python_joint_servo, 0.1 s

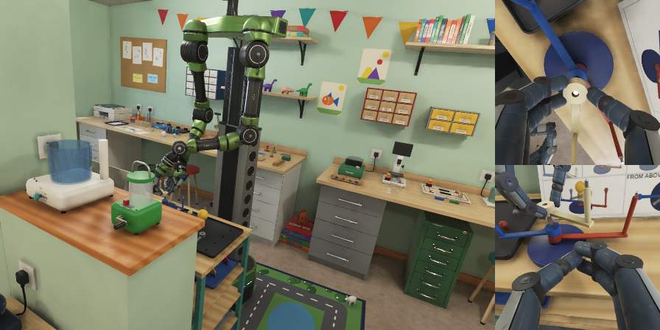R joints -12 -24 67 108 -52 -33, 334 -60 828, 86 34 -37, 37 -93 0, 0, tips 0 -3 144, 12 5 146, -12 5 146. L joints -33 -7 89 -11 -45 -160, 408 17 854, -5 -2 -100, 95 -32 -4, 19, tips 0 18 145, 12 -18 146, -12 -19 146. Torso joints 800. Base. Camera 1191 1171 1443, -74 -61 -29, -66 75 11
right.servo_j([-0.216, -0.419, 1.174, 1.880, -0.905, -0.568])
right.gripper.move(0.000)
right.move_thumb(0.000, -0.003, 0.144)
right.move_index(0.012, 0.005, 0.146)
right.move_middle(-0.012, 0.005, 0.146)
left.servo_j([-0.578, -0.126, 1.547, -0.186, -0.779, -2.789])
left.gripper.move(0.019)
left.move_thumb(0.000, 0.018, 0.145)
left.move_index(0.012, -0.018, 0.146)
left.move_middle(-0.012, -0.019, 0.146)
torso.move(0.800)
base.move(0.000, 0.000, 0.000)

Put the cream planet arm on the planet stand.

right.gripper.move(0.001)
right.move_index(0.012, 0.004, 0.146)
right.move_middle(-0.012, 0.004, 0.146)
left.servo_j([-0.578, -0.109, 1.456, -0.201, -0.706, -2.768])
left.gripper.move(0.005)
left.move_thumb(0.000, 0.010, 0.142)
left.move_index(0.012, -0.012, 0.144)
left.move_middle(-0.012, -0.011, 0.144)
